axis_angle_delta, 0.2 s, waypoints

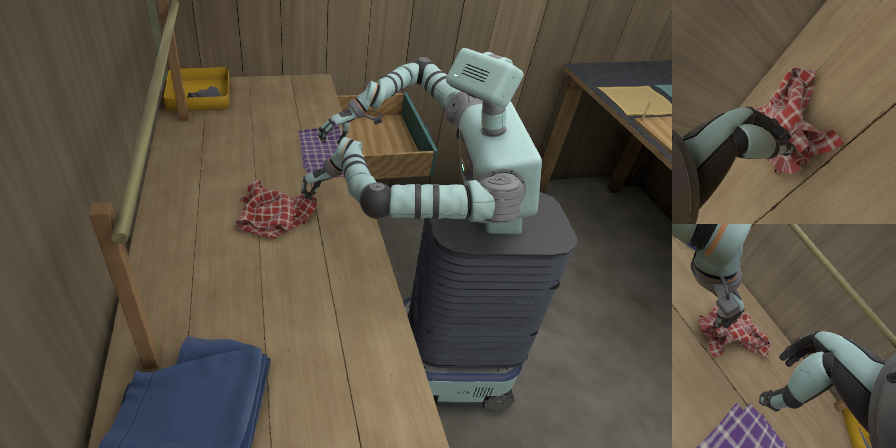R 517 -236 959, 31 13 -94, 87 36 34, 50, tips 13 8 105, 17 71 105, 3 71 105. L 577 -64 857, 8 1 -100, -99 -15 -8, 0, tips 14 -43 103, 19 -51 105, 6 -44 104. Base. Camera 541 1262 1893, -3 -75 -66, -100 0 4

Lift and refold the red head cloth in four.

right position: 0.0 0.0 0.0; gripper: 5.1; thumb: -0.1 0.0 0.0; index: 0.0 0.1 0.0; middle: 0.0 0.0 0.0
left position: -0.4 0.4 1.5; rotation: 0.18 -0.93 -0.33 2.2; thumb: 0.5 -3.3 -2.2; index: -0.3 2.3 -1.1; middle: -0.2 1.0 -0.6
base: 0.0 0.0 0.0
